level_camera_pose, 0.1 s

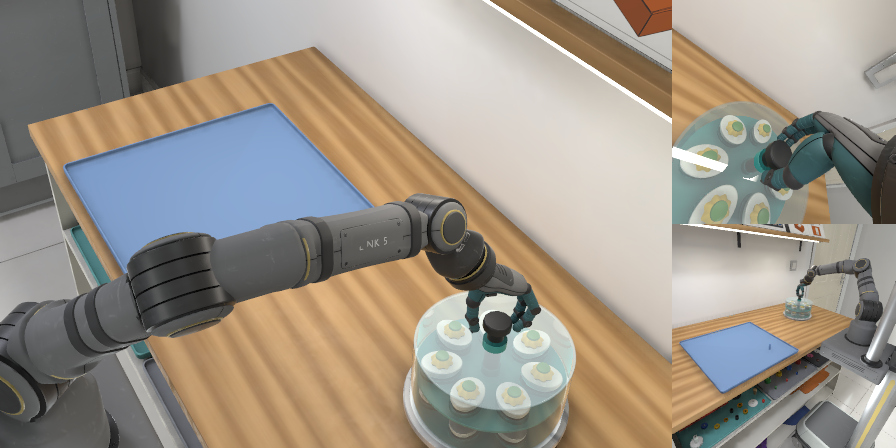R 210 857 832, -2 100 -1, 99 2 17, 43, tips 12 11 105, 20 67 106, 5 67 106. Base. Camera 1021, 0 64 77, 100 0 0
R552714458498600499599502517043t500500500i500500500m500500500 B500500500

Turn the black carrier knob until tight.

R553714458500600499576501565043i500501500
